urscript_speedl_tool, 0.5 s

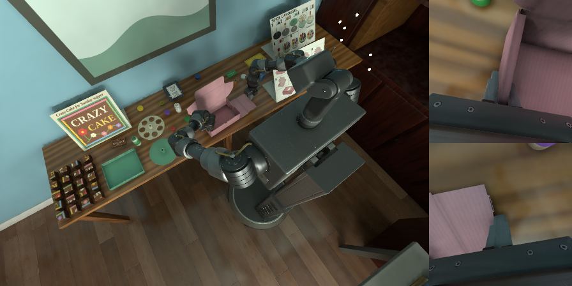R 197 1207 899, 1 100 1, 82 -2 57, 0. L -138 1199 658, -22 93 31, 82 1 57, 9. Base. Camera 1219, -5 91 41, 100 6 0

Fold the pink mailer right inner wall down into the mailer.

speedl(in_tool([0.001, -0.008, -0.037, 0.22, 0.03, 0.00]), a=5) # right
rq_move(255) # right
speedl(in_tool([0.000, 0.000, 0.000, 0.00, 0.00, 0.00]), a=5) # left
rq_move(237) # left
set_base([0.000, 0.000, 0.000])
